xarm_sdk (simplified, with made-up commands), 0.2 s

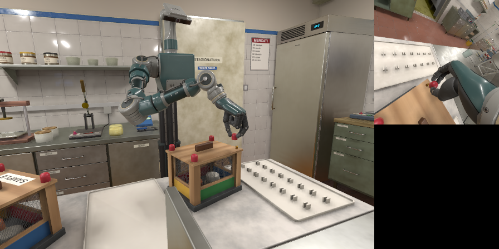R 550 106 227, 0 0 -100, 71 71 0, 14, tips 15 31 124, 24 59 125, 6 61 125, -10 43 56, -22 42 51. Base. Camera 1166 -285 406, -93 31 -19, 32 95 -2
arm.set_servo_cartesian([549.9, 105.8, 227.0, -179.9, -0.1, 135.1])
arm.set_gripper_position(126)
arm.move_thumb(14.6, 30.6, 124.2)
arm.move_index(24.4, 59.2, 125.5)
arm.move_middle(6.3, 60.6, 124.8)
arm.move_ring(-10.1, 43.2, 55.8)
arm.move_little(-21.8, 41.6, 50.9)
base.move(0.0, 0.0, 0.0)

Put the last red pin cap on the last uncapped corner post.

arm.set_servo_cartesian([553.4, 115.1, 213.6, -179.8, -0.2, 135.1])
arm.set_gripper_position(1)
arm.move_thumb(16.2, 44.2, 120.3)
arm.move_index(22.6, 52.1, 123.3)
arm.move_middle(5.8, 55.3, 122.6)
arm.move_ring(-10.0, 42.8, 55.7)
arm.move_little(-21.5, 41.6, 50.9)
base.move(0.0, -0.1, 0.0)
